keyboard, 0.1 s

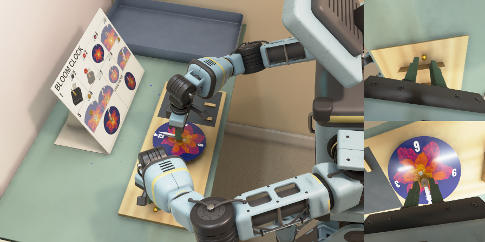R 25 1150 985, 0 100 0, -25 0 -97, 23. L -48 1172 723, 0 100 0, -82 0 57, 26. Base. Camera 2031, 2 74 67, 100 -3 0

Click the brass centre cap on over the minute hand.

R> d5 r8 w9 j2 L> f6
